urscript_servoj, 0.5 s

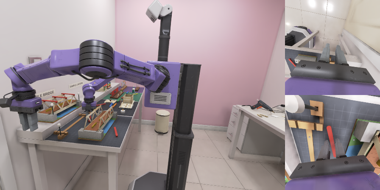R joints 94 7 59 69 85 74 107, 547 -17 15, 0 -1 -100, -94 -35 0, 21. L joints 121 56 45 79 -43 -90 -46, 560 420 162, 0 0 -100, 100 5 0, 21. Torso joints 754. Base. Camera 47 855 449, 13 -96 -25, -99 -14 5
servoj([1.6324, 0.1159, 1.0220, 1.2045, 1.4801, 1.2941, 1.8591]) # right
rq_move(198) # right
servoj([2.1103, 0.9723, 0.7889, 1.3843, -0.7458, -1.5769, -0.8069]) # left
rq_move(198) # left
set_torso([0.754])
set_base([0.000, 0.000, 0.0000])

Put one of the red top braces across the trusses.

servoj([1.6432, 0.1189, 1.0248, 1.2113, 1.4825, 1.3021, 1.8569]) # right
rq_move(255) # right
